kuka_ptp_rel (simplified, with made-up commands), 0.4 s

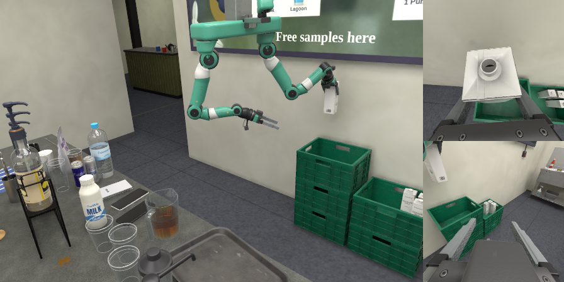R joints -56 -26 122 -5 -30 5, 207 91 971, 54 74 -41, 81 -59 1, 80. L joints 54 23 109 145 105 40, 140 626 1046, -25 60 -76, 93 38 0, 69. Torso joints 368. Base. Camera 1532 -1092 1624, -80 45 -38, 52 85 -7

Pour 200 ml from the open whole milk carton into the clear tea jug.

R: PTP_REL {A1 0.38, A2 -0.04, A3 0.05, A4 0.62, A5 0.01, A6 -0.73}
L: PTP_REL {A1 -0.14, A2 -0.05, A3 0.03, A4 -0.03, A5 0.07, A6 0.12}
L: GRIP(63.1)
SET_base({forward 1.0, left -1.1, turn_left -0.24})
